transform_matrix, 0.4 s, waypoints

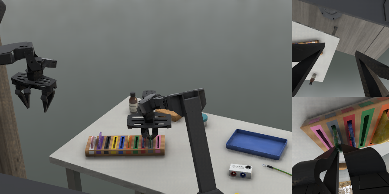R 477 -128 51, 42 16 -89, -34 94 1, 5. L 275 186 223, 5 5 -100, 2 100 5, 66. Camera -889 -720 941, 82 36 -44, 38 -92 -5
right matrix: -0.842 -0.338 0.420 0.477 -0.300 0.941 0.156 -0.128 -0.448 0.005 -0.894 0.051; gripper: 0.005
left matrix: -0.999 0.023 0.046 0.275 0.026 0.998 0.050 0.186 -0.044 0.051 -0.998 0.223; gripper: 0.066

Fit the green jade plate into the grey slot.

right matrix: -0.842 -0.334 0.424 0.478 -0.297 0.942 0.154 -0.128 -0.451 0.004 -0.893 0.050; gripper: 0.020
left matrix: -0.999 0.024 0.046 0.275 0.026 0.998 0.052 0.186 -0.044 0.053 -0.998 0.223
